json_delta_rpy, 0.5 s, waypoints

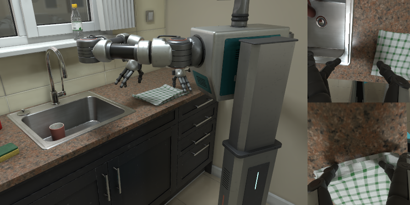R 632 -32 188, -3 0 -100, -99 -16 3, 102, tips 0 -61 144, 23 99 132, 0 58 146, -23 100 132. L 505 333 313, 14 10 -99, 43 -90 -3, 90, tips 0 55 145, 23 -103 129, 0 -52 147, -23 -102 129. Base. Camera -783 679 750, 86 -32 -39, -35 -94 -2

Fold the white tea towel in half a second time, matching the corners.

{"right": {"position": {"x": -0.9, "y": -0.2, "z": 8.7}, "rotation": {"roll": -0.1, "pitch": 0.5, "yaw": 0.1}, "grip": 0.72, "thumb": {"thumb_x": 0.0, "thumb_y": 6.2, "thumb_z": 1.2}, "index": {"index_x": 0.0, "index_y": 1.3, "index_z": -1.4}, "middle": {"middle_x": 0.0, "middle_y": -8.8, "middle_z": 1.0}, "ring": {"ring_x": 0.0, "ring_y": 1.1, "ring_z": -1.3}}, "left": {"position": {"x": 1.0, "y": -0.1, "z": -0.2}, "thumb": {"thumb_x": 0.0, "thumb_y": 0.0, "thumb_z": -0.4}, "index": {"index_x": 0.0, "index_y": -0.3, "index_z": -0.2}, "middle": {"middle_x": 0.0, "middle_y": -1.1, "middle_z": -0.3}, "ring": {"ring_x": 0.0, "ring_y": -0.1, "ring_z": -0.1}}, "base": {"forward": -0.1, "left": 0.0, "turn_left": 0.0}}
